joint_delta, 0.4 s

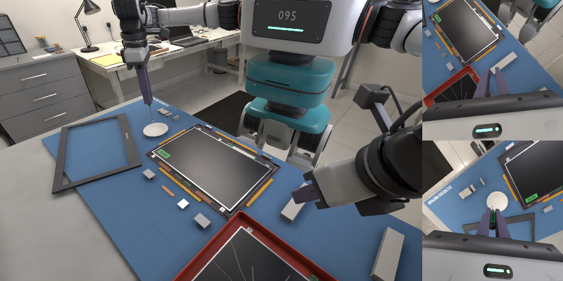R joints 79 67 -68 113 -89 103 92, 407 -328 131, 0 0 -100, 74 68 0, 13. L joints 82 41 -75 69 -69 101 -96, 493 212 119, -30 -40 -87, -80 60 0, 16. Torso joints 358. Base. Camera 793 226 443, -63 -48 -61, -59 80 -2

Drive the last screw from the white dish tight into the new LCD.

R508456498471493511454487 L500499500497500500498500 B500500500
